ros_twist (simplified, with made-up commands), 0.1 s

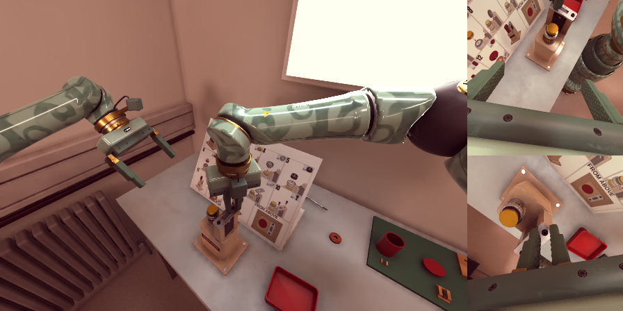R 445 13 191, 0 0 -100, 32 -95 0, 15. L 505 209 261, -19 -62 -76, -96 29 0, 110. Base. Camera 172 3 544, 81 3 -59, 3 -100 0

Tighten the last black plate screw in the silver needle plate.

right_twist: {linear: {x: 0.003, y: 0.001, z: 0.003}, angular: {x: 0.00, y: -0.04, z: 0.02}}
right_gripper: {position: 0.000}
left_twist: {linear: {x: 0.000, y: 0.000, z: 0.000}, angular: {x: 0.00, y: 0.00, z: 0.00}}
left_gripper: {position: 0.110}
cmd_vel: {linear: {x: 0.000, y: 0.000}, angular: {z: 0.00}}
